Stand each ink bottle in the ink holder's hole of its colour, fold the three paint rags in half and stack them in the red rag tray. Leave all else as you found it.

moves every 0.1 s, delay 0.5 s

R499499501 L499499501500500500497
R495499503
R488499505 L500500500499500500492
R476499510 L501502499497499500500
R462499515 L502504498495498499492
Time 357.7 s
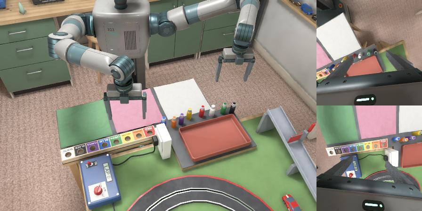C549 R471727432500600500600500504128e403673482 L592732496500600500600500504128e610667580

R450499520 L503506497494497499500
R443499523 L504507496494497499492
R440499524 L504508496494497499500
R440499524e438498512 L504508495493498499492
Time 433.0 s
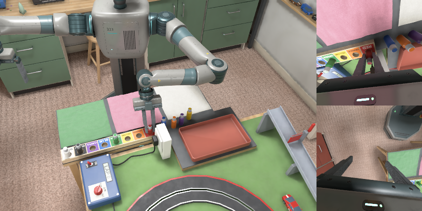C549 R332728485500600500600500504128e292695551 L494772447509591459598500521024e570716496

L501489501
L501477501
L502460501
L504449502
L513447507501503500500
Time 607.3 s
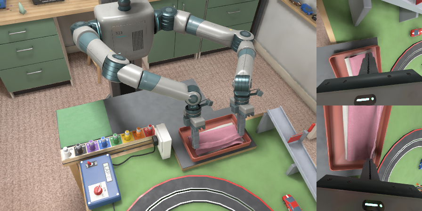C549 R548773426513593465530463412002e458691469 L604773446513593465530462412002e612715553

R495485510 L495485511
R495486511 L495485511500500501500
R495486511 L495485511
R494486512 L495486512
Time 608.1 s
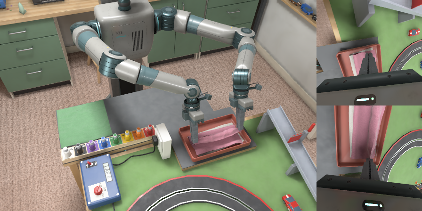C549 R546767431513593465530462412002e455684469 L602767451512593464530462412002e614712557

R494491514 L494491514
R495495510 L496495510
R497501504 L497500505
R500507498 L499507498
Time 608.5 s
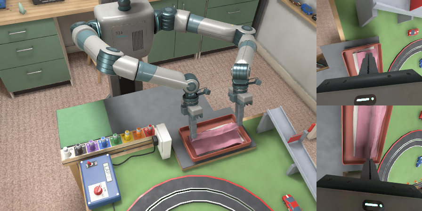C549 R544763435513593465530462413002e453680470 L601763455512593464530462413002e615711560

R501511494 L501511494
R502513492 L502512491
R502513491 L503512491
R502511490499500500500 L502511490
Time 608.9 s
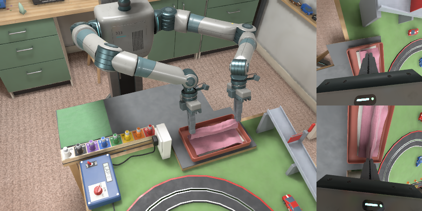C549 R543761439513593465530462412002e452677470 L599761458512593464530462413002e616711563

R502511489 L503511490
R503511489 L503510488
R503510488 L503510488
R503509489 L503509488
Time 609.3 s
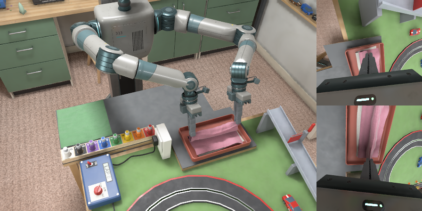C549 R544765436513593465530463412002e453681470 L600765455512593465531463412002e616712561

R502507490 L502507490
R502505492 L502505493
R501503495 L500502495
hold
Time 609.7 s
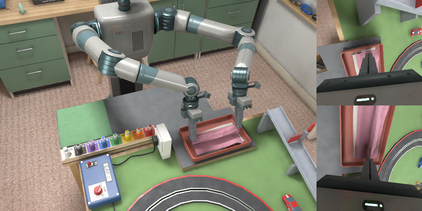C549 R545769432512593464531462413002e455685469 L602769452512593465531463412002e615714558

R499500500 L499499499
Le499498498
hold
hold
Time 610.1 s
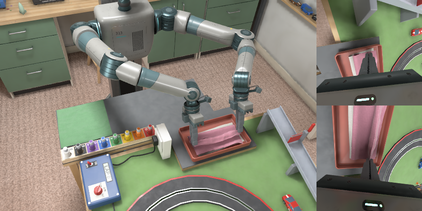C549 R546772429512593464531462413002e456688469 L603772449512593465530463412002e614715556

hold
hold
R498496503 L498496503
R497493505 L497493506
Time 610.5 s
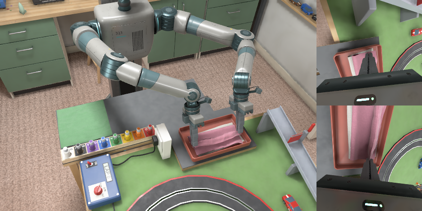C549 R546772429513593464531462413002e457688469 L603772448512593464530462412002e613715555

R496488509 L496488509
R495485511 L496485512
R495483513 L495484513
R495483514501500500500 L495484514
R494484515 L494484515501499500500
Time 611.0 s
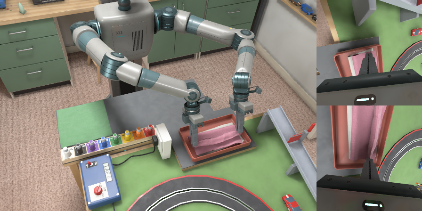C549 R546772429513593464530462413002e456687469 L603772449512593464530462412002e614714556

R494485515 L494484515
R493486516 L493485516
R493487517 L494486517
R493488518 L493488518
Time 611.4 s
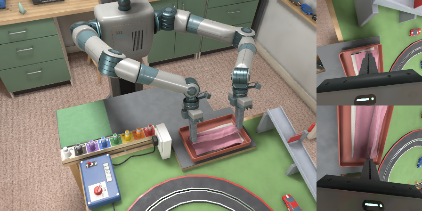C549 R545767433513593464530462413002e454683469 L601767453512593464530462412002e615713559

R493489518 L493489518
R493490519 L492490519
R493491519 L493491519
R493491518 L493491518
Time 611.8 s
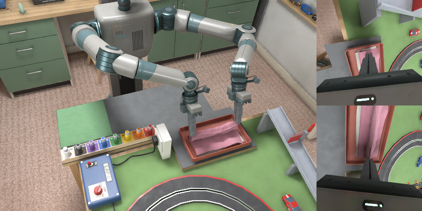C549 R543763438513593465531463412002e452678470 L600762458512593465531463413002e616711562

R493493516 L494492516
R495494512 L495493512
R496496508 L496495508
hold
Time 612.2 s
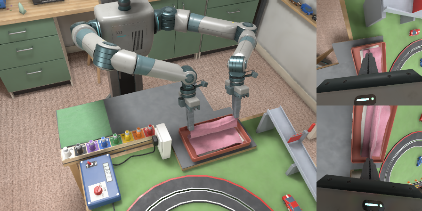C549 R541759444513593465531463412002e450674470 L598760464512593465531463413002e618710566

hold
L499499501
hold
hold
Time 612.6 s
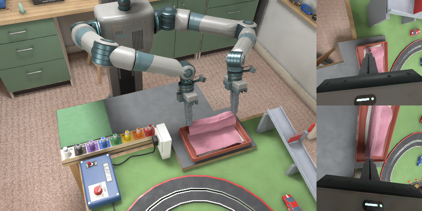C549 R540758448513593465531463412002e449672471 L596757468512593465531463413002e619709569

R500498498 L500498498
R501498495 L501498494500501499500
R502497490 L502497489
R503497486e503506500 L503497485e496497488
R504496484e507506502 L505497483499500499500
R505497483499501500500 L505497483
R505498484 L505498483
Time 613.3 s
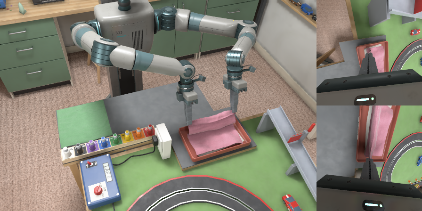C549 R540757448512593465531463412002e449672471 L596757468512593465531463412002e619709569

R505500483 L505500483
R504503483 L505502483
R504505483 L505505483
R504507485 L504507484
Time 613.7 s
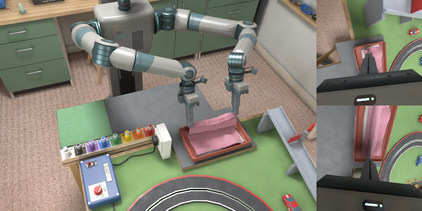C549 R541757444512593465531463412002e450673471 L597757464512593465530463412002e618708566

R504508485 L504509485
R504510486 L504510486
R504511487 L503511487
R503513488 L503512488
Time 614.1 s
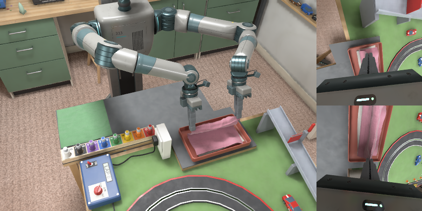C549 R543757438512593465530463412002e453676471 L600757457513593465530463412002e616709561

R503513489 L503513489
R502515490 L502513490
R502515491 L502515491e496506492
R501515492 L502516493e497505494
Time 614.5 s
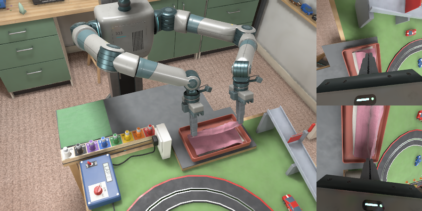C549 R545761433512593465530463412002e455680471 L602761452513593465530462412002e614710557

R501516494 L502516494
R501515495 L501514495
R501513495 L501512495
R500510497 L500509496
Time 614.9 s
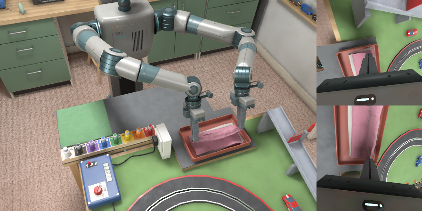C549 R546765429512593465530463412002e456684470 L603765449513593465530463412002e613712555

R499507498 L500506498
R499502499 L499502499
hold
hold
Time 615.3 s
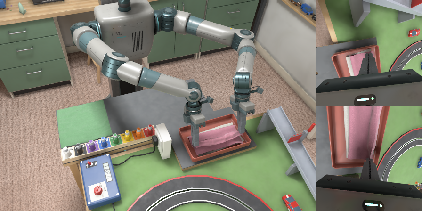C549 R547770427512593465530463412002e458689470 L604770446513593465530462412002e613714553

hold
hold
R499499501500500500513 L499499501500500500513
hold
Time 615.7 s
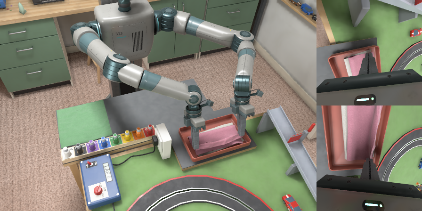C549 R548773426512593464530462412002e459691470 L604773445513593465530462412002e612715552

hold
hold
R498499501500500500513 L498499500500500500513
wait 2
L499498501
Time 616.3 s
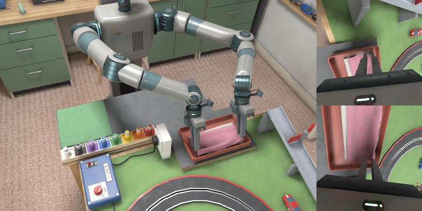C549 R548773426512593464530463412015e459691470 L604774445513593465530462412015e612715552

R499497500500500499505 L499497501500500500505
R499494500 L499494501
R499488501 L499488501
R499481501 L499481501
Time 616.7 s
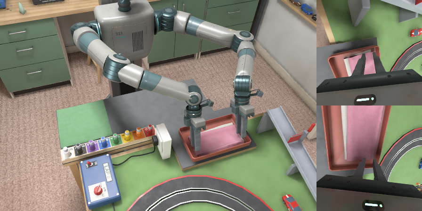C549 R548773426512593465530463412028e459691470 L604774445513593465530462412028e612715552

R498473502 L499472502
R497466503 L498465503
R497463505 L497462505
R497463506 L496464506
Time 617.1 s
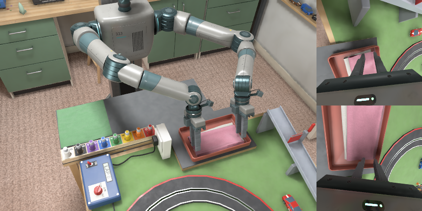C549 R548773425512593465530463412033e458690470 L604773445513593465530463412033e612715552

R497471506 L497471505
L498482503
hold
R499498501
